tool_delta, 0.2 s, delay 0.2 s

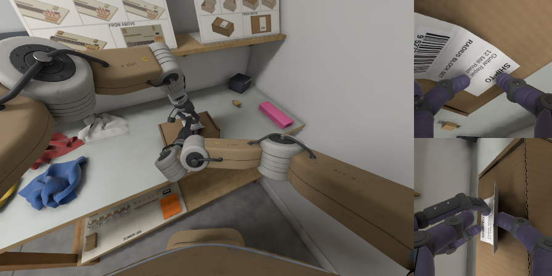R -50 393 402, 17 32 93, 15 93 -35, 22, tips 0 -18 146, 0 21 147. L -77 415 469, 14 94 32, -91 -1 41, 28, tips 0 22 146, 0 -22 147. Base. Head -3 49. Camera 1312, 0 75 66, 100 0 0

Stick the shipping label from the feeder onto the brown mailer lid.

R515507489500500500497t500500500i500497500 L503500504500501500506t500503501i500497501
